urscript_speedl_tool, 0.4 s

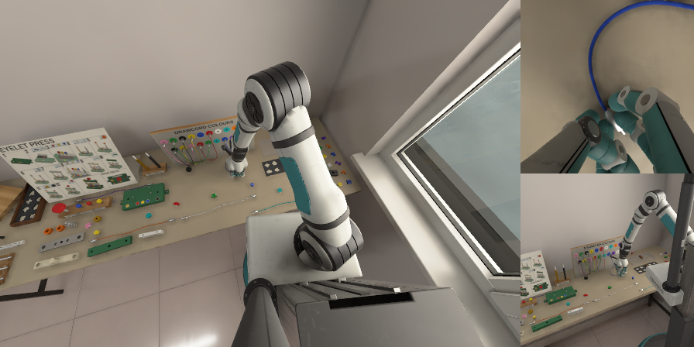R -131 816 458, -19 98 3, 97 19 -15, 24, tips 0 28 100, 15 -5 146, 10 12 146, -11 12 146, -16 -5 147. Base. Camera 837, 0 88 48, 100 0 0

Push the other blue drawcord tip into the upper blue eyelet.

speedl(in_tool([-0.011, -0.033, -0.145, -0.02, -0.04, -0.33]), a=5)
rq_move(241)
set_thumb([0.000, 0.000, 0.000])
set_index([0.000, 0.000, 0.000])
set_middle([0.000, 0.000, 0.000])
set_ring([0.000, 0.000, 0.000])
set_little([0.000, 0.000, 0.000])
set_base([0.000, 0.000, 0.000])
